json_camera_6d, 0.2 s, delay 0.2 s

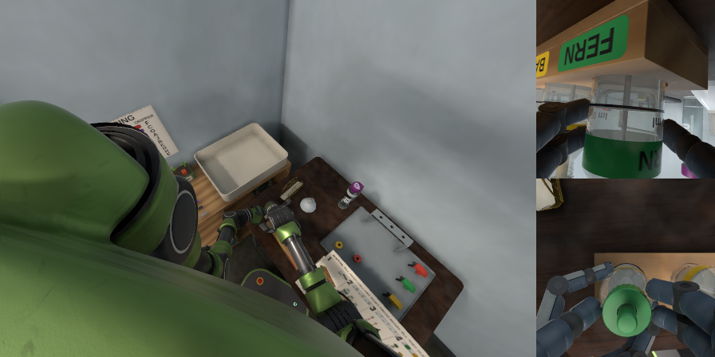R 49 185 936, 20 39 90, 61 66 -43, 34, tips 0 -26 145, 12 24 146, -12 26 146. L 44 222 1000, 89 38 26, 21 -84 51, 48, tips 0 33 145, 12 -33 147, -12 -33 147. Base. Camera 1043, 0 -52 -86
{"right": {"position": [0.049, 0.185, 0.936], "rotation": [0.765, -0.635, 0.105, 0.611, 0.665, -0.430], "gripper": 0.034, "thumb": [0.000, -0.026, 0.145], "index": [0.012, 0.024, 0.146], "middle": [-0.012, 0.026, 0.146]}, "left": {"position": [0.044, 0.222, 1.000], "rotation": [-0.412, 0.392, 0.822, 0.212, -0.836, 0.505], "gripper": 0.048, "thumb": [0.000, 0.033, 0.145], "index": [0.012, -0.033, 0.147], "middle": [-0.012, -0.033, 0.147]}, "base": [0.000, 0.000, 0.000]}

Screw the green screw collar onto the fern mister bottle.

{"right": {"position": [0.049, 0.186, 0.938], "rotation": [0.447, -0.766, 0.462, 0.894, 0.381, -0.235], "gripper": 0.039, "thumb": [0.000, -0.029, 0.146], "index": [0.012, 0.027, 0.147], "middle": [-0.012, 0.028, 0.147]}, "left": {"position": [0.044, 0.223, 1.000], "rotation": [-0.411, 0.392, 0.823, 0.212, -0.837, 0.505], "gripper": 0.033, "thumb": [0.000, 0.004, 0.135], "index": [0.012, -0.010, 0.141], "middle": [-0.012, -0.009, 0.140]}, "base": [0.000, 0.000, 0.000]}
